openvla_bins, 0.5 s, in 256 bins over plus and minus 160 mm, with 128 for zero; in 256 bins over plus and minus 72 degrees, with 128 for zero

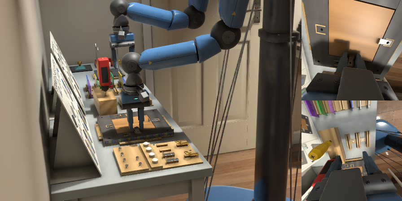R -112 -153 1685, 5 94 33, 96 -13 23, 64. L -51 88 1437, 4 94 33, 97 -12 21, 26. Base. Camera 585, -5 -94 -33

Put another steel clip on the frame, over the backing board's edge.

128 128 128 128 128 128 173 156 131 63 124 68 107 71 128 128 128
